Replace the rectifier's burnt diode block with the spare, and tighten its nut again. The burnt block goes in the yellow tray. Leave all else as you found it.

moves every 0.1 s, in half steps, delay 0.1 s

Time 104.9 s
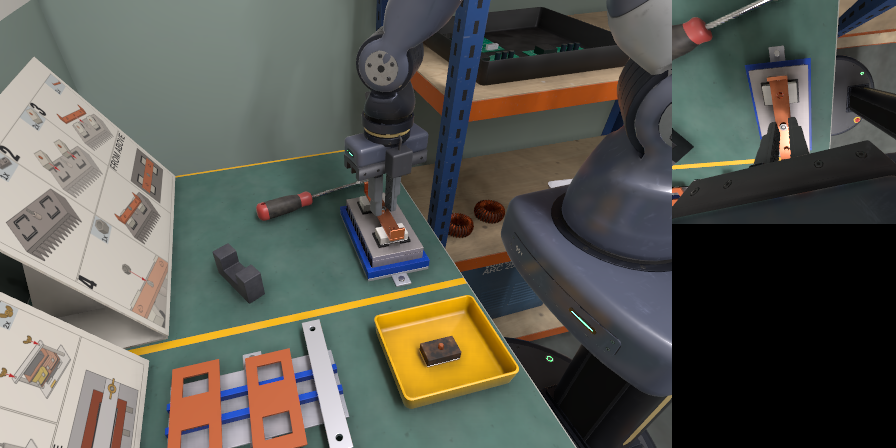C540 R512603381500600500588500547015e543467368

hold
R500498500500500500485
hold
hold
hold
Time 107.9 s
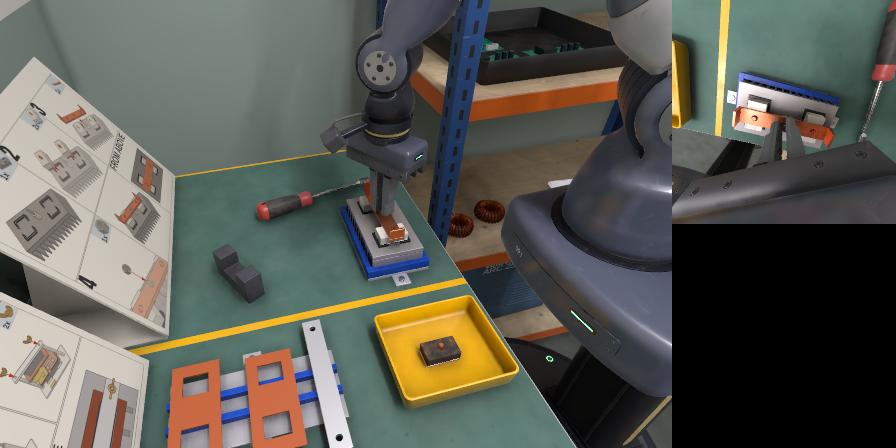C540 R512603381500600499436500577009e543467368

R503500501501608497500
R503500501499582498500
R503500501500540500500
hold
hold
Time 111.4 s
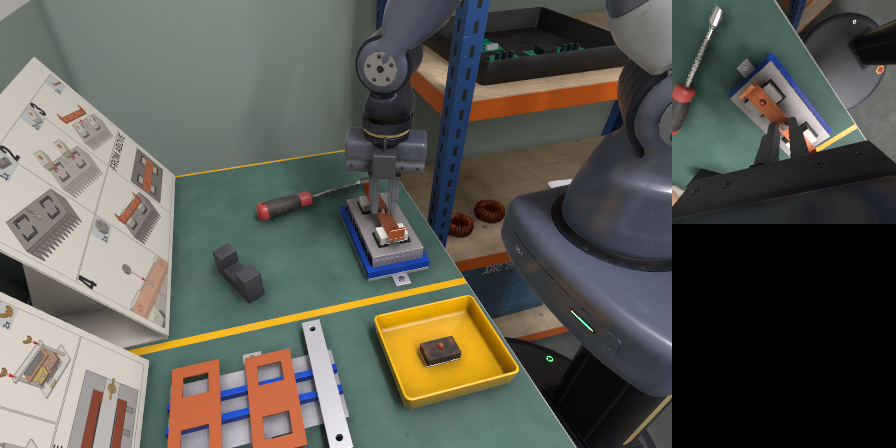C540 R512603381500600500600500495015e542467368

R502498499499400503500
R503500501500438500500
R501500502
hold
R500500500500500500485
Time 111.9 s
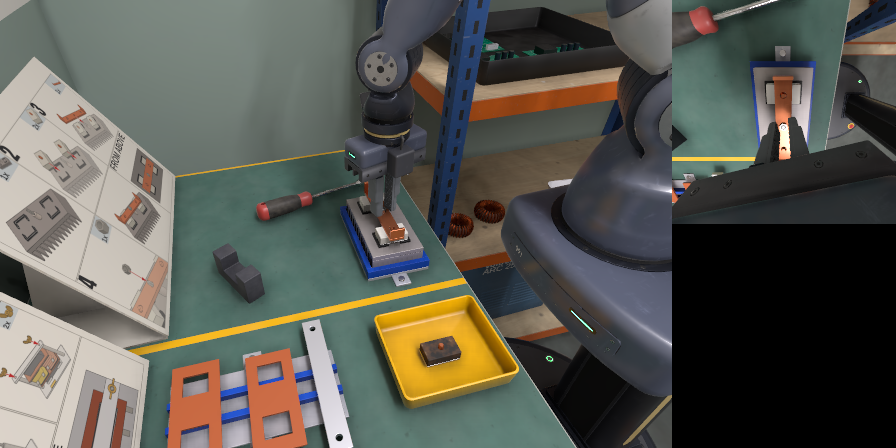C540 R512603381500600500586500551015e543467368

hold
hold
hold
R502500499500508500500
R502500499500546500500
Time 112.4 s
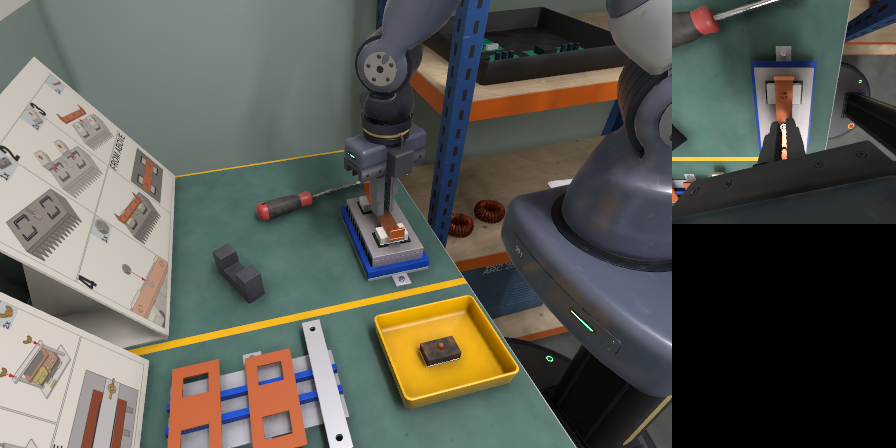C540 R512603381500600500586500550009e542467368

R502500499500586500500
R502500499500602500500
R502500499500606500500
R502500499499608498500
R502500499499608498500
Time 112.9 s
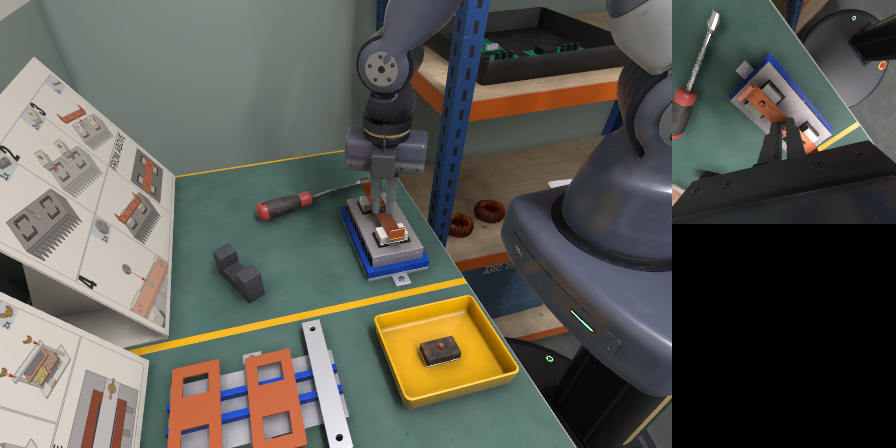C540 R512603381500600500596500471009e543467368

R502500499500608500500
R502500499500608500500
R500500500497606499500
R500500500497608499500
R500500500500608500500
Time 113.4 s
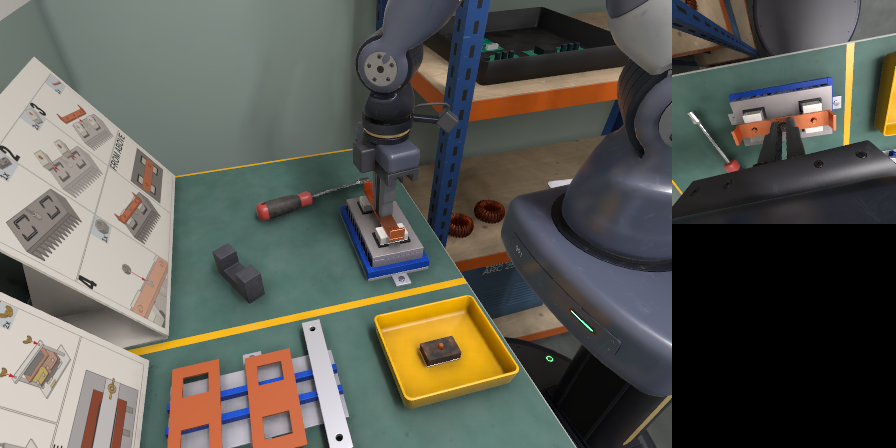C540 R512603381500600499526499404009e543467368

R500500500500606500500
R500500500500606500500
R500500500499608498500
R500500500499606498500
R501500502500606500500
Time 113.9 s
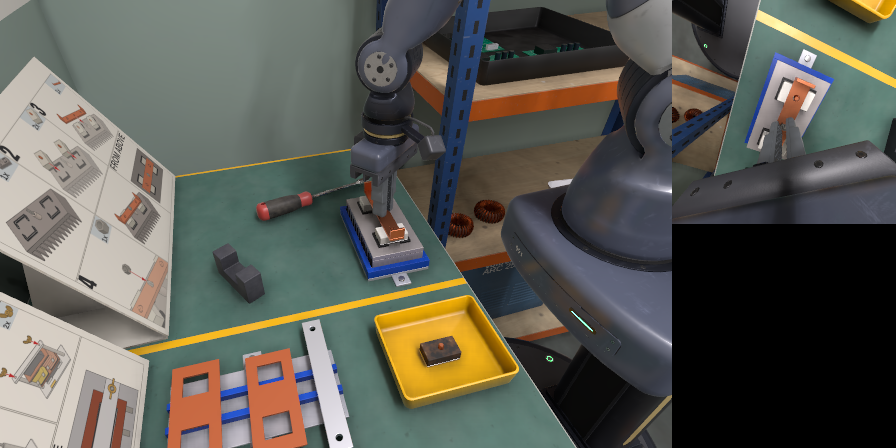C540 R512603381500600500432500426009e542467368

R501500502500608500500
R503500501500606500500
R503500501500606500500
R503500501500608500500
R503500501501608497500
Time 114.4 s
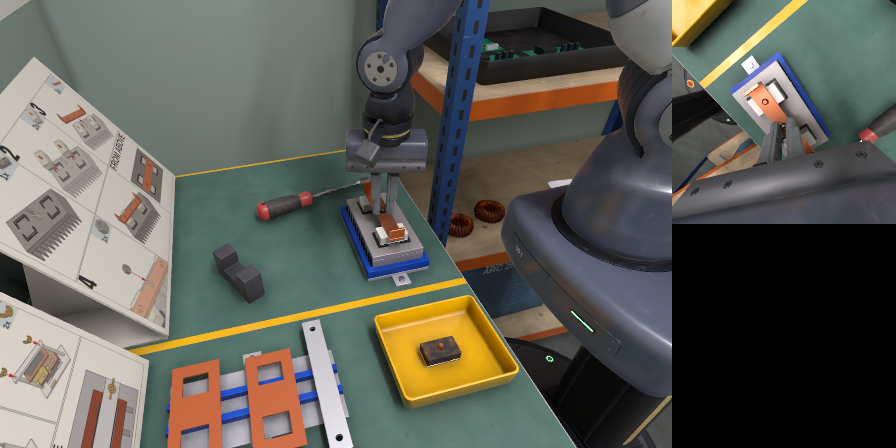C540 R512603381500600499401500517009e543467369

R503500501501608497500
R503500501499606498500
R503500501500608500500
R503500501500608500500
R503500501501600497500
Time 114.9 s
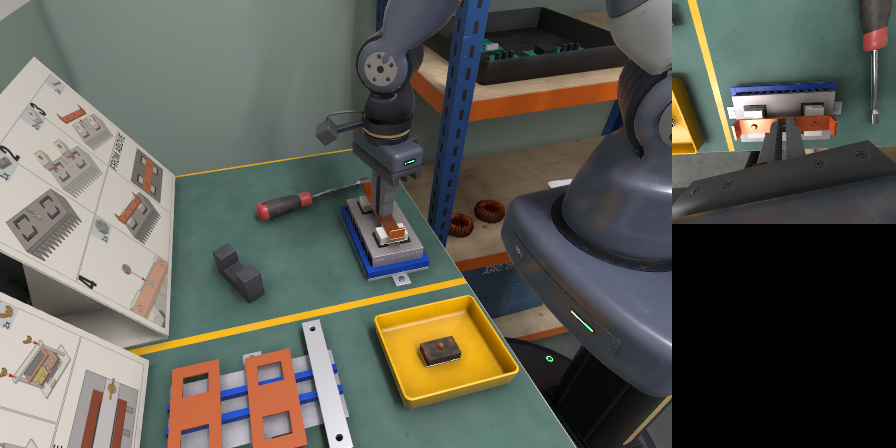C540 R512603381499600500463500593009e542467369

R503500501499562498500
hold
hold
hold
R503500501502500499510
R503500501502500499506
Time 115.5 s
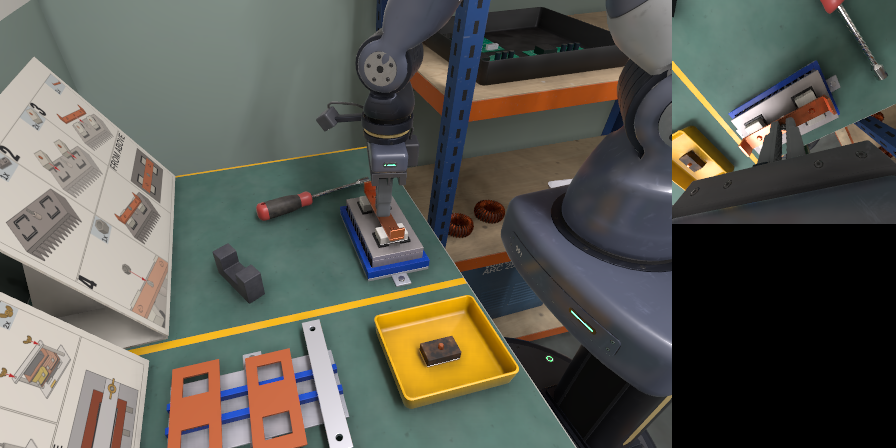C540 R512603381500600499500501600009e542467369

R500500500500498500500
hold
R500498500500476500500
R502498499500434500500
R502500499500402500500
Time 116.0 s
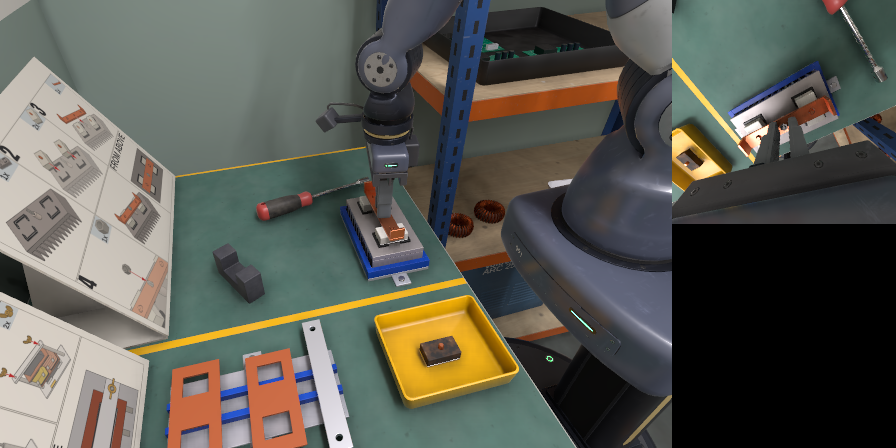C540 R512603381500600500486500599015e542467368

R500500500501394502500
R500500500501394502500
R500498500500392500500
R500500500500392500500
R500500500498394501500
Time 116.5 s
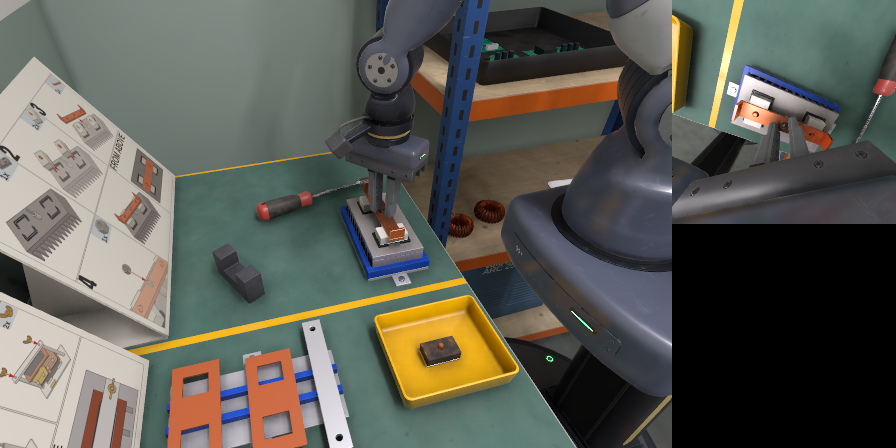C540 R512603381500600500414500551015e542467368

R503500501498394501500
R501498502500392500500
R502498499501392502500
R500500500501394502500
R500500500500394500500
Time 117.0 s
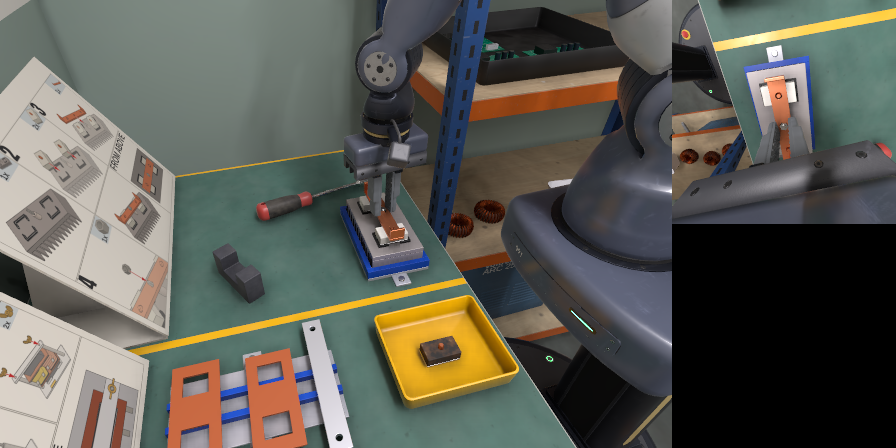C540 R512603381500600500411500454015e543467368

R500500500500392500500
R502500499500394500500
R502500499500394500500
R500500500500392500500
R500498500501392502500
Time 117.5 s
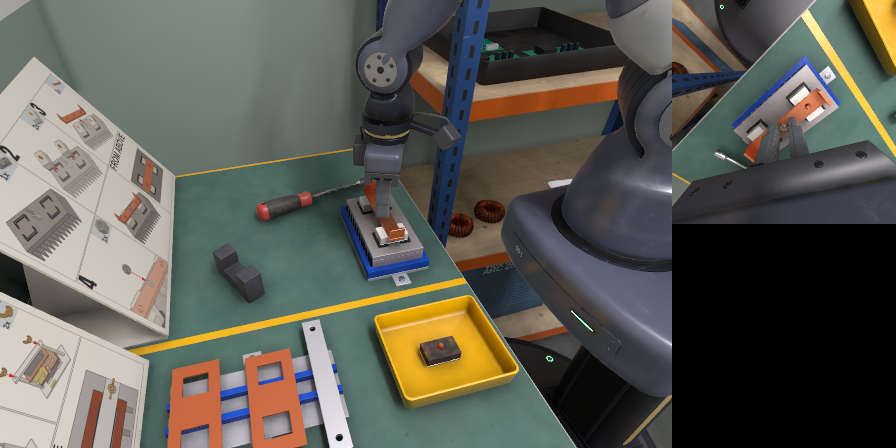C540 R512603381500600500491500400015e542467368

R500498500501394502500
R503500501500392500500
R501500502500394500500
R500500500500392500500
R500500500500392500500
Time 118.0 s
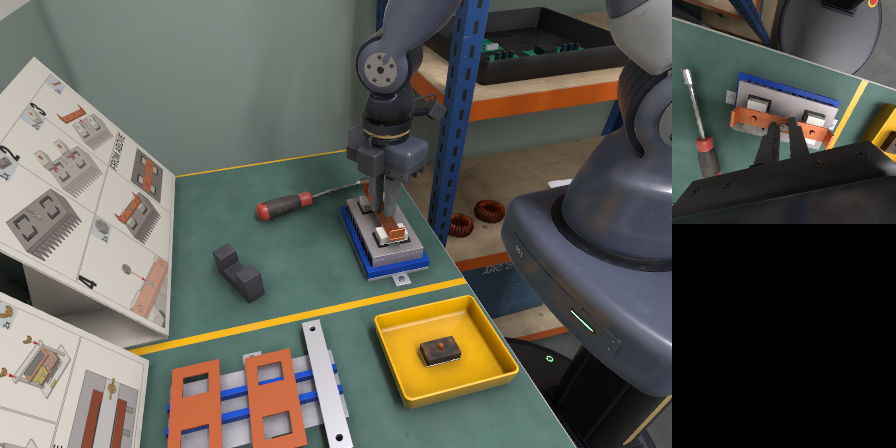C540 R512603381500600500579500439015e542467369

R502500499500392500500
R502498499499394503500
R500498500499394503500
R500500500500418500500
R500500500500458500500
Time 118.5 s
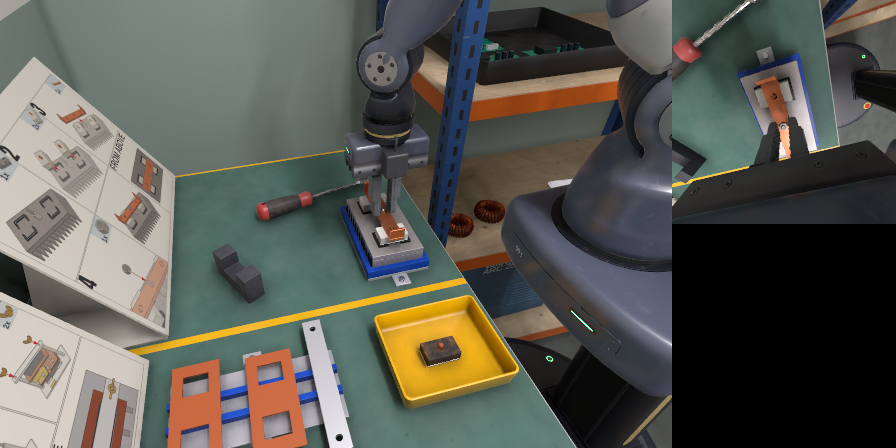C540 R512603381500600499594500534015e543467369

hold
hold
R502500499500500500485
hold
hold
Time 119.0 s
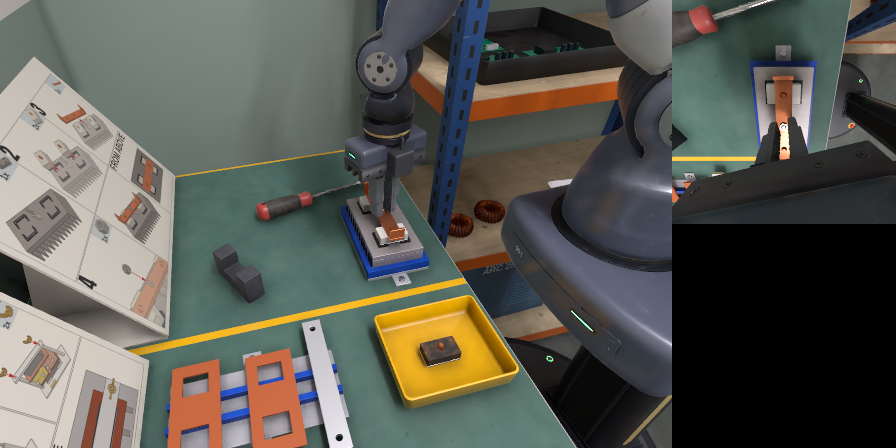C540 R512603381500600499586500551010e542467369

hold
R501500502500526500500
R501500502500568500500
R501500502502596499500
R501500502501606497500
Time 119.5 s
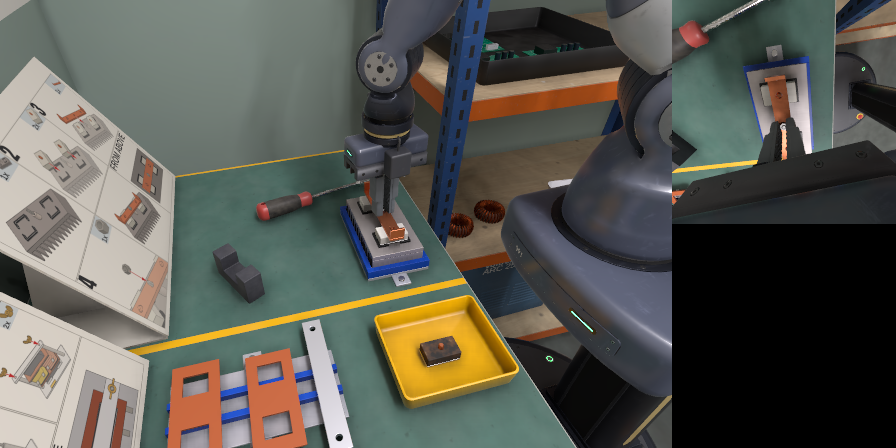C540 R512603381500600499595500530009e542467369

R503500501499608498500
R503500501500606500500
R503500501500606500500
R503500501499608498500
R503500501499608498500
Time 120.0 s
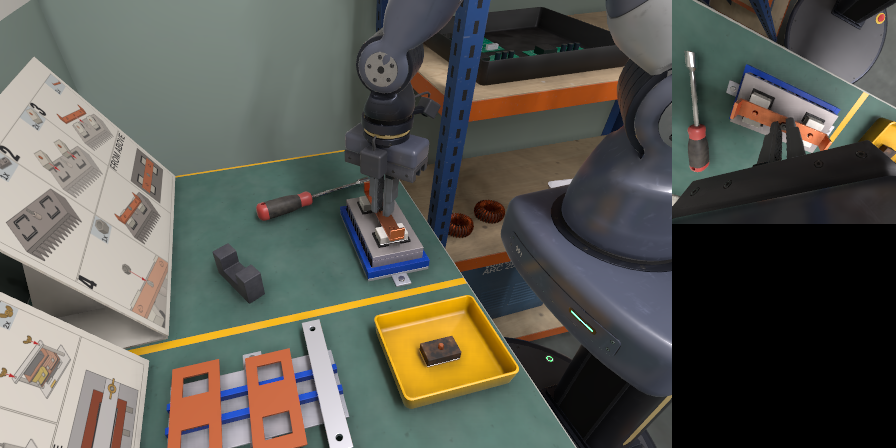C540 R512603381499600500577500436009e542467369

R503500501499608498500
R503500501499608498500
R502500499499608498500
R502500499501608497500
R502500499499608498500
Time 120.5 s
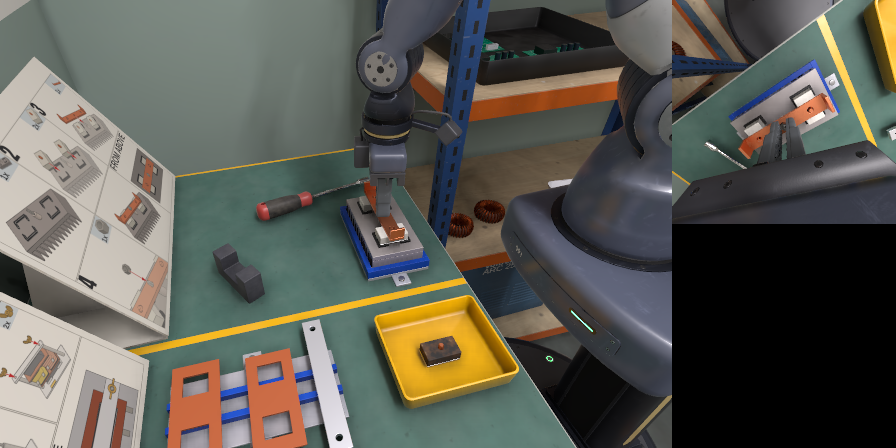C540 R512603381500600500487499401009e542467369

R502500499500606500500
R502500499500608500500
R502500499499608498500
R502500499499606498500
R502500499500606500500
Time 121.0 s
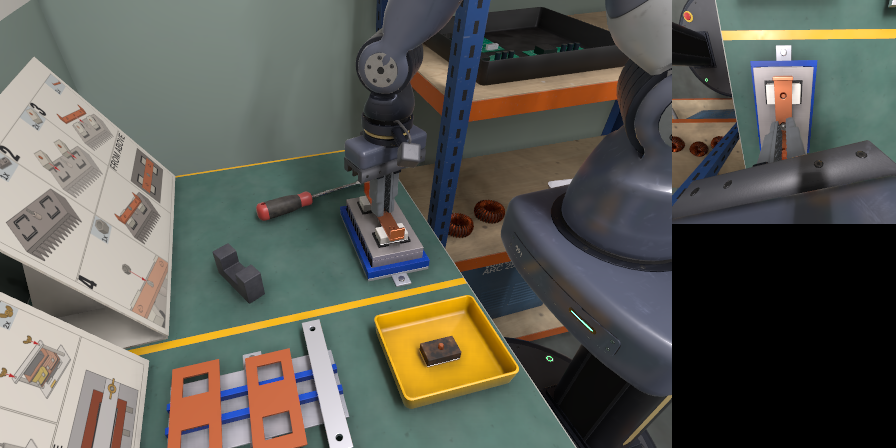C540 R512604381500600500409500459009e542467369

R502500499500608500500
R502500499500608500500
R502500499499608498500
R502500499499608498500
R502500499500606500500
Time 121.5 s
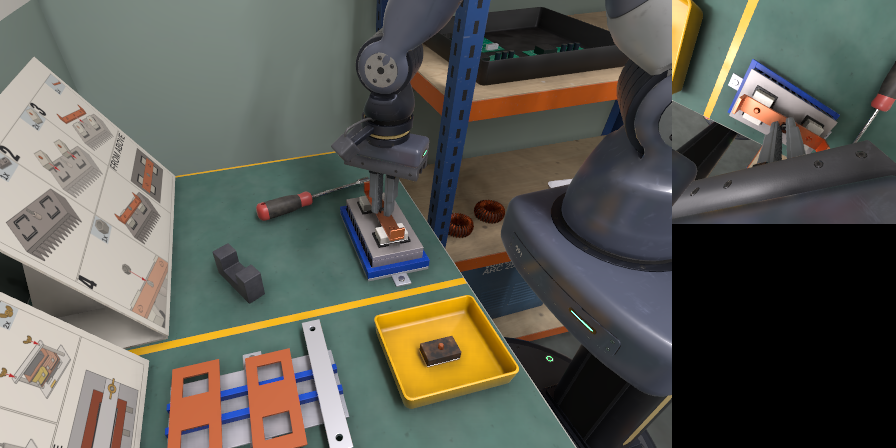C540 R512604381500600500422500563009e542467369

R502500499500608500500
R502500499500606500500
R502500499500584500500
R500500500499540498500
R500500500499512498500
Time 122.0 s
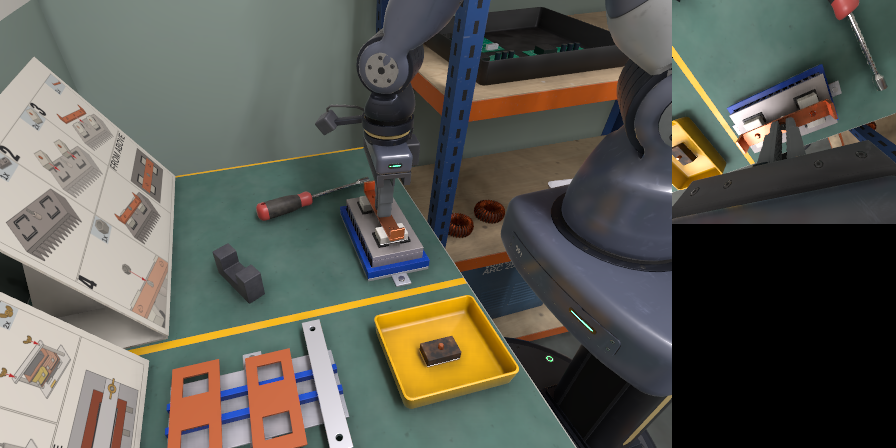C540 R512604381500600500494500600009e542467368

R500500500500502500500
hold
hold
R500500500500500500510
R500500500500500500508
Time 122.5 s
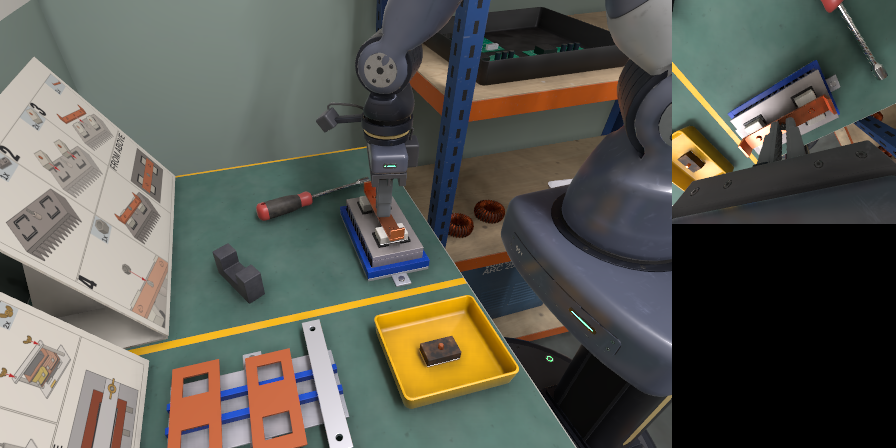C540 R512604381500600500499500600009e542468369

hold
hold
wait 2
R500480500500498500500
R494462502500494500527
R474458510501488502500
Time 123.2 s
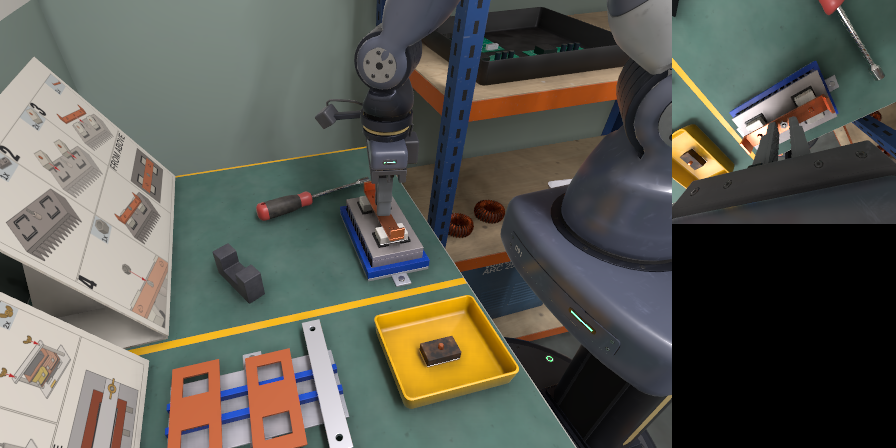C540 R512601381500600500498500600017e543467368

R450468519500484500500
R428482530500478500500
R415494535498474501500
R408500535498474501500
R407500536500474500500
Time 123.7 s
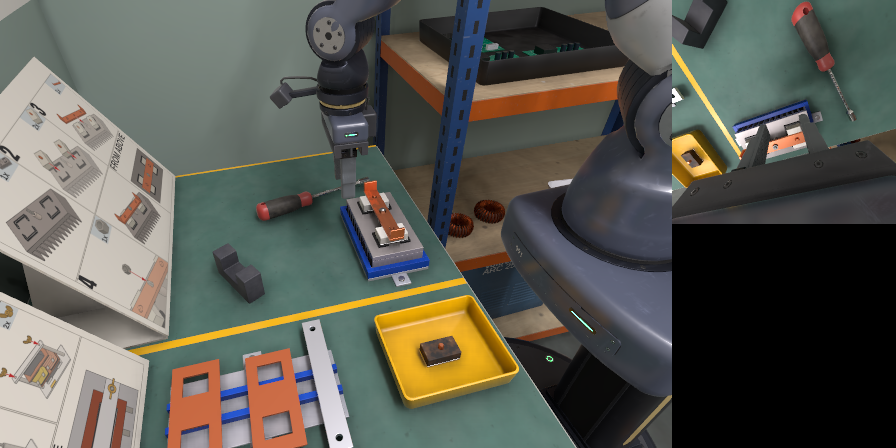C540 R495595388500600499480501598044e542468369

R408500535501474502500
R410500534501476502500
R417500534500478500500
R424502531500478500500
R448512520501482502500
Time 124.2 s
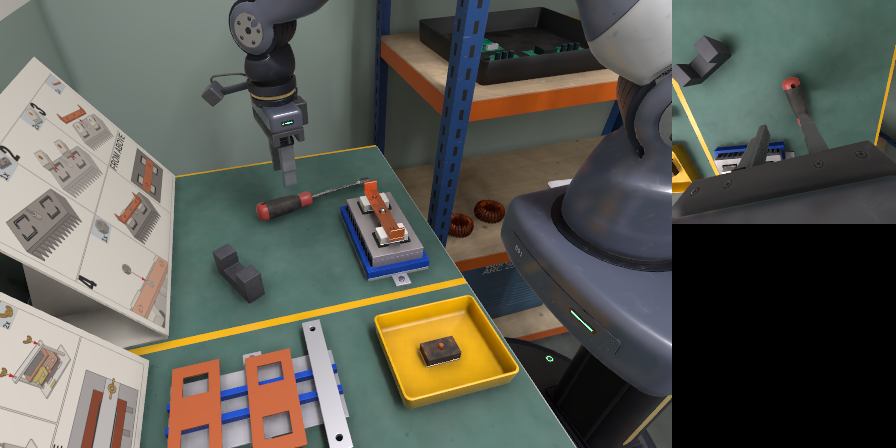C540 R471595398501600499458501591044e528478374

R476520509501490502500
R493516503501496502500
R498504501501498502500
R502500499
hold
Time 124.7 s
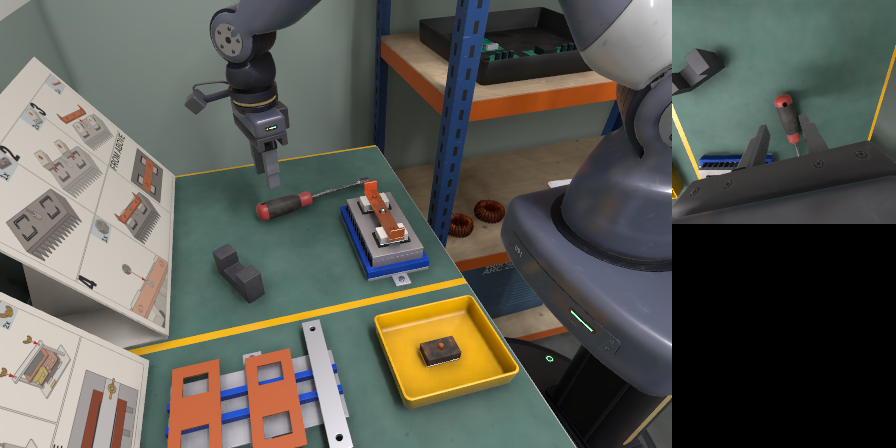C540 R465598400500600500451500587044e523484376

hold
hold
R503522501502500478500
R503550503506500455500
R501570502507498446500
R503574501506498448500
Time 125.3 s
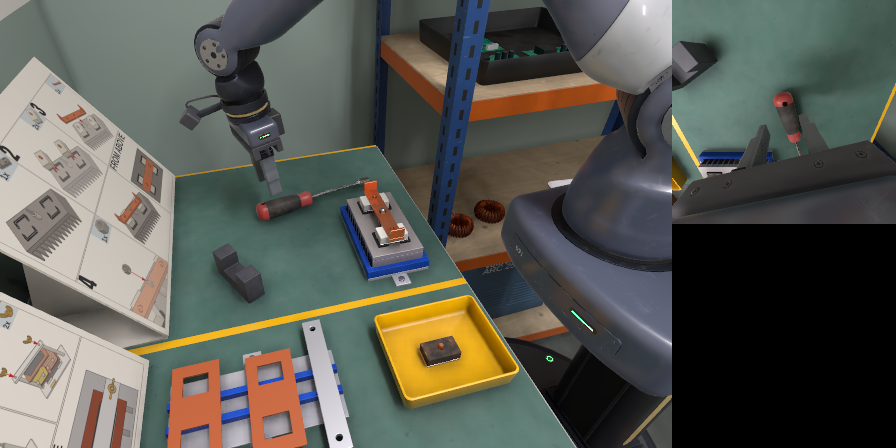C540 R466604400516599502452506587044e516492376

R505556502503500469500
R504534500502500489495
hold
R502504499
R502500499500500500495
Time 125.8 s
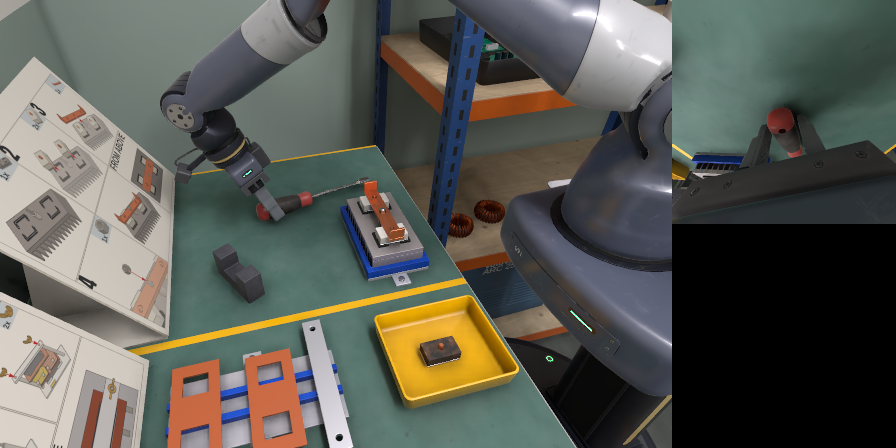C540 R466616401540591505454516588039e505510377

hold
R502498499498500501495
hold
R502498499501500502495
hold
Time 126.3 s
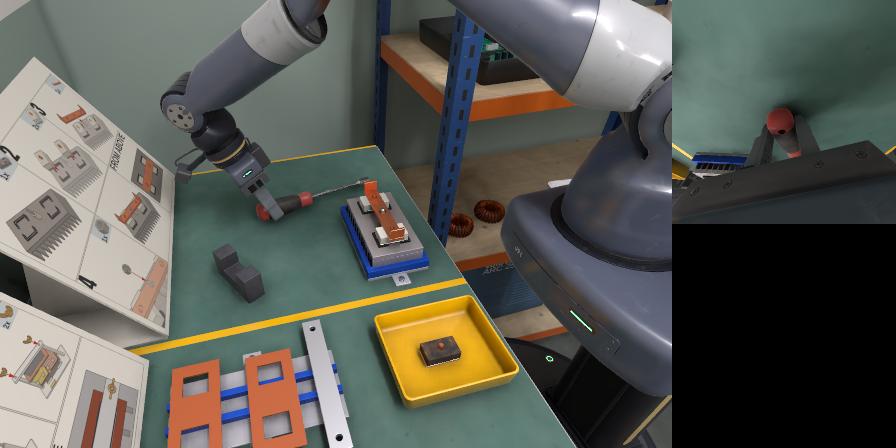C540 R466616401540591504454516587032e504510377

hold
hold
hold
R503474503494500513490
R506448504489500528500
R515422507486500542500
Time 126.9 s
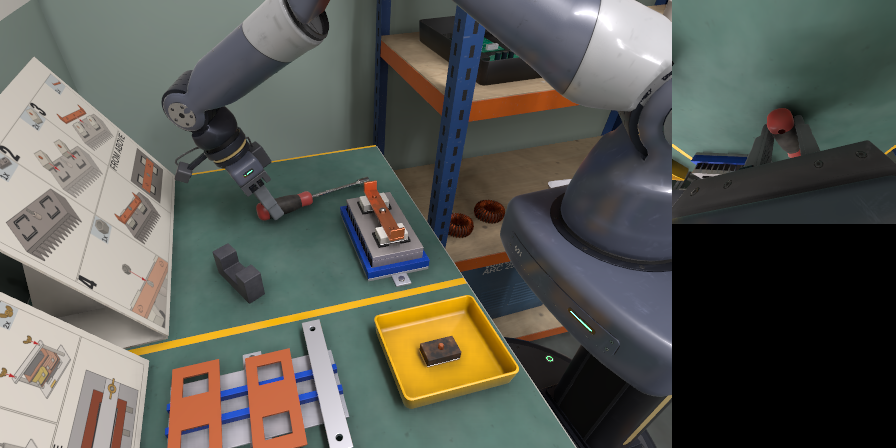C540 R466613401534594502453515587031e509502378

R524408508482498548500
R533402509480496548500
R540406504477492547500
R538410494475488548500
R532416483474484549500
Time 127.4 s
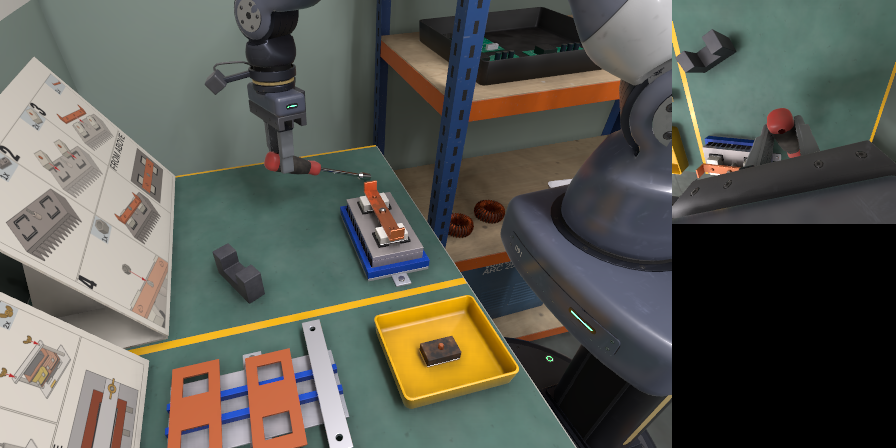C540 R474589402490598484444507582031e537474380

R518426474471482547500
R505436468468482544500
R497446469465482543500
R493456475464482541500
R492466486462482540500
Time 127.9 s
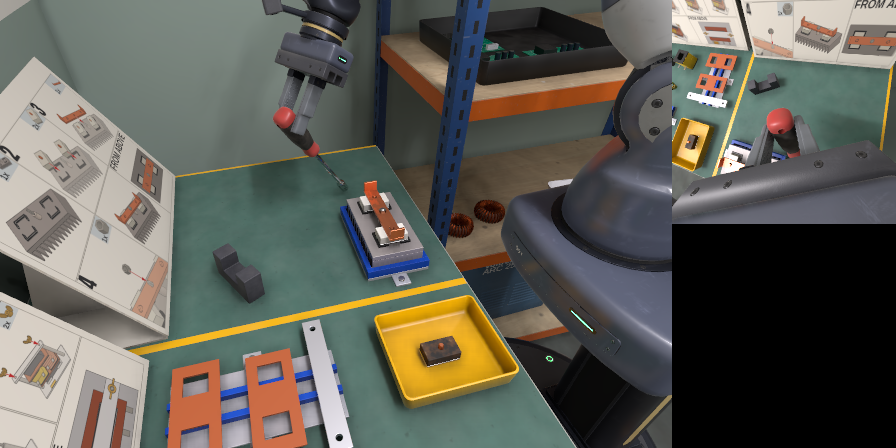C540 R477573395458580457431502572031e548468381

R494476496461484538500
R504494509468490529500
R513508518477494519500
R512508515487498511500
R506502504
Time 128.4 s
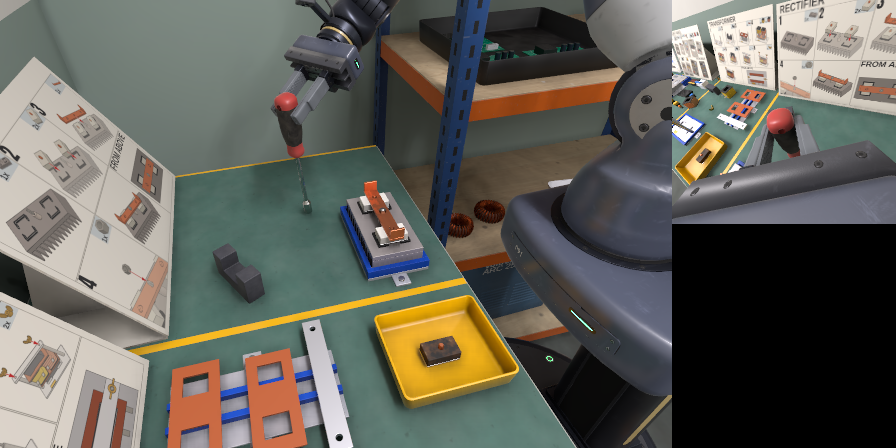C540 R477569396444547432423500563031e545477396

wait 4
R501500497
hold
hold
R501500497
hold
hold
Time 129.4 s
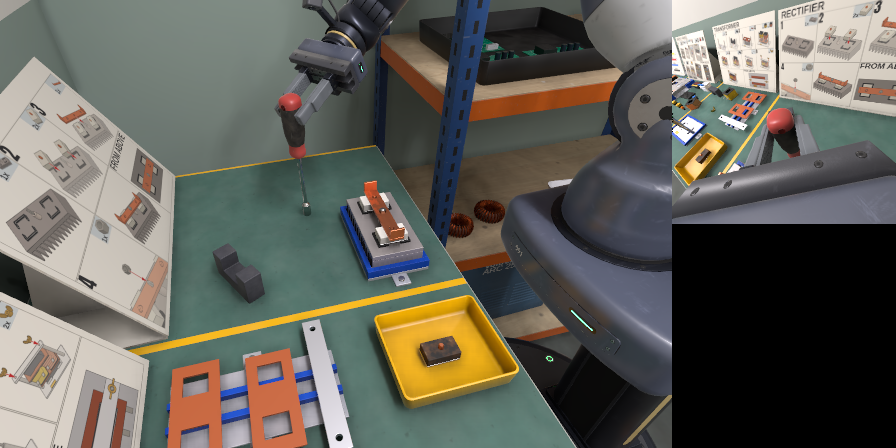C540 R478569396443546432423499564031e545477396

R503506501496500501505
R505510502
R504510505506500493500
R503512501517500483500
R503514501528500477500
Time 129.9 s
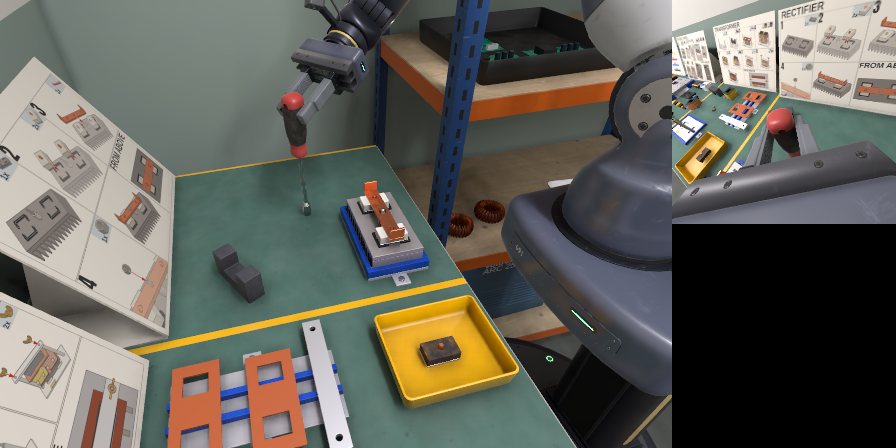C540 R478570397444548432423500564032e545477397

R505514502534500470500
R506512504537500469500
R506510504535500469500
R507510502534500470500
R508510503534500470500
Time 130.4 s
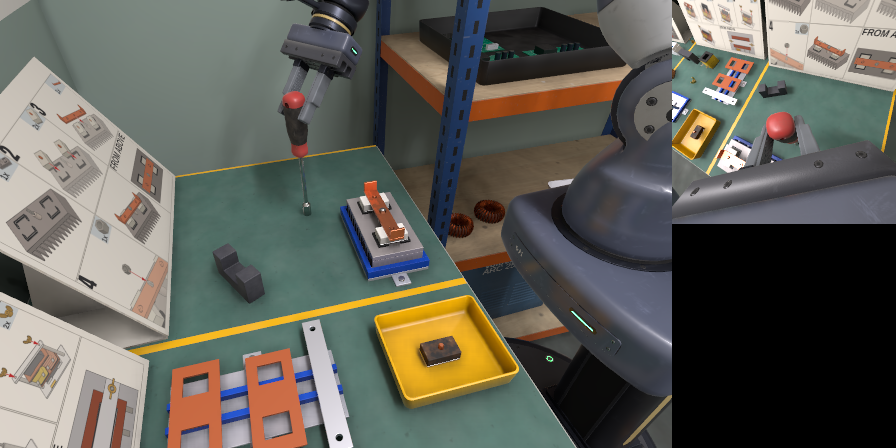C540 R479571398459577451423499564031e548470385

R508508503534500470500
R506508504534500470500
R506508504534500470500
R508508503534500470500
R508508503534500470500
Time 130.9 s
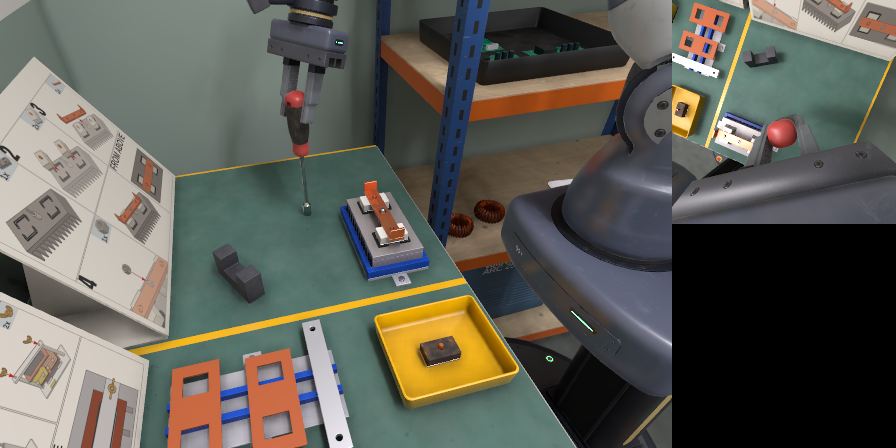C540 R480572400483597481423499564032e548466374

R508506503532500471500
R508506503525500476500
R507506502515500484500
R504506500507498491500
hold
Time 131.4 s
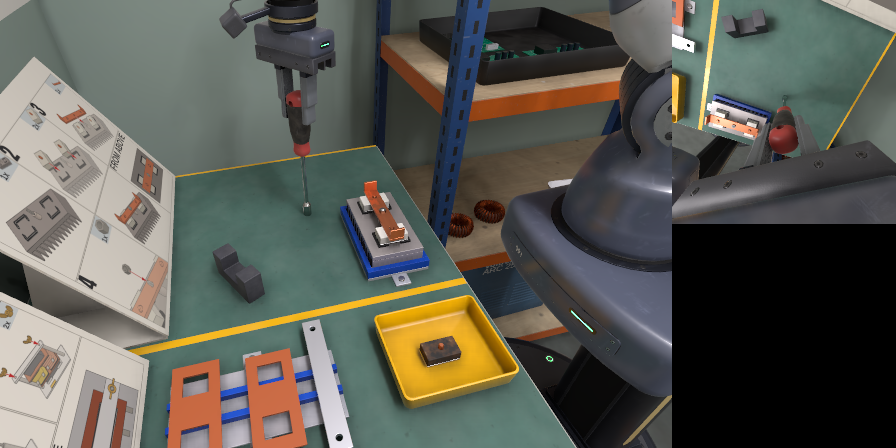C540 R481572400498600499423499564032e545467370

hold
hold
R504506500501500497490
R504502500
R504484500501498497500
R503458501500488496500
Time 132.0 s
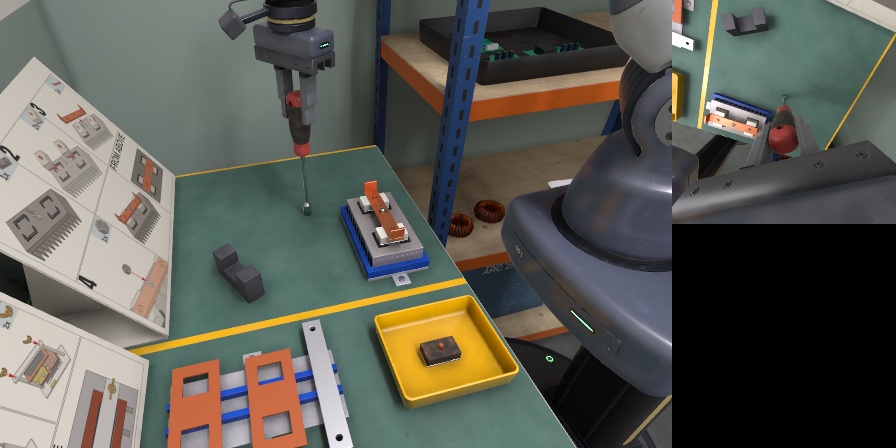C540 R481572400498600500422499563031e545467370

R500434500500454500500
R500422500501420502500
R506418498501406502500
R512424493500404500500
R531442480500404500500
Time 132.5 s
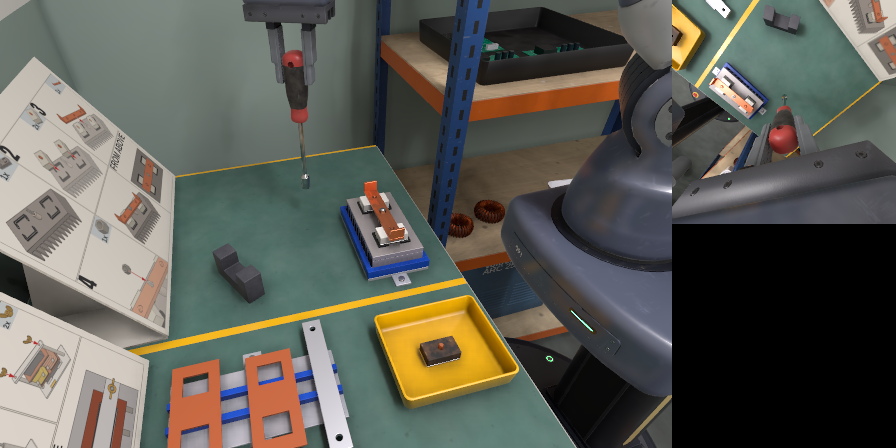C540 R482555400500600500402500518031e551463367

R549464466500404500500
R563482459500402500500
R567494457500402500500
R568498455500402500500
R568500455500404500500
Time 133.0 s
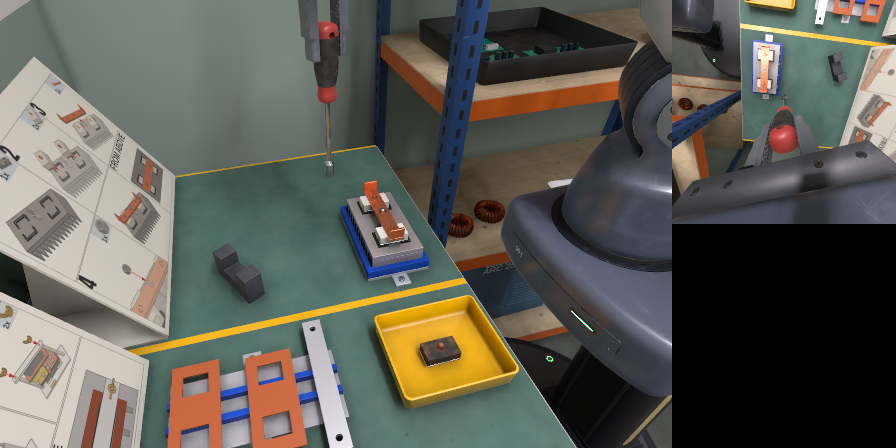C540 R495547392500600500426500433031e566458359

R563506459498408501500
R555512464498414501500
R536524478500438500500
R515532490500464500500
R504524499500484500500
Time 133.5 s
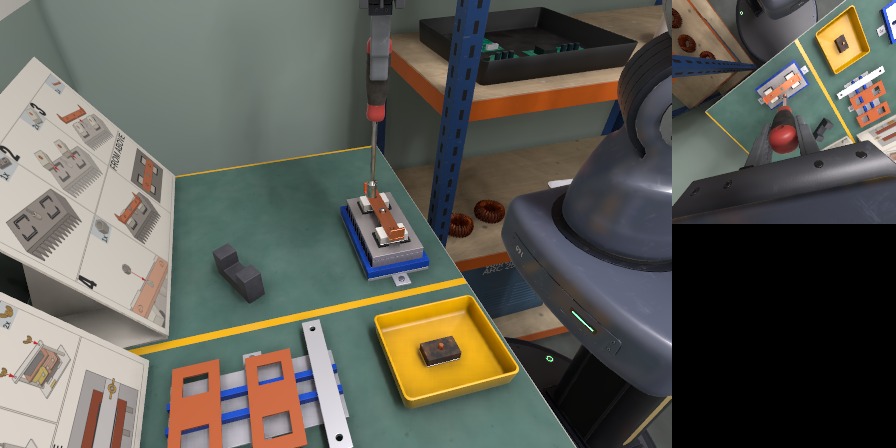C540 R510550381499600500495500400031e580455353

R500508500
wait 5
R501500502
hold
hold
hold
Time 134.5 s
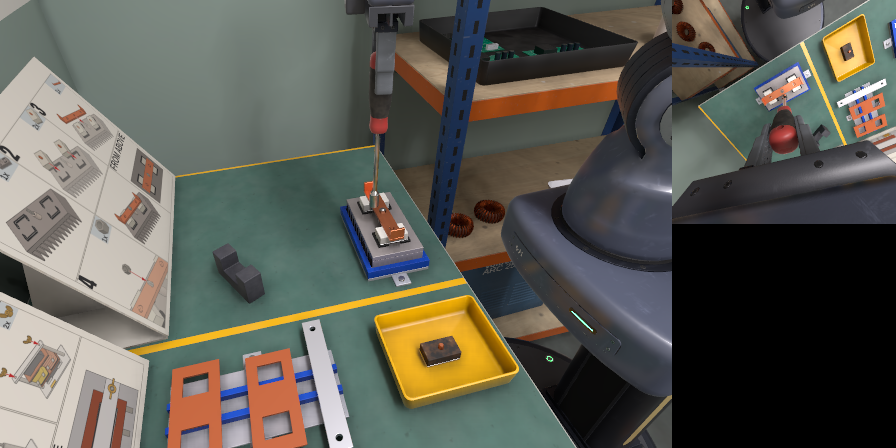C540 R510553381500600500502500400031e579456353

R491504504501496487500
R481510505501492474500
R467516504502494471500
R464516501501496474500
R477512500501498485500
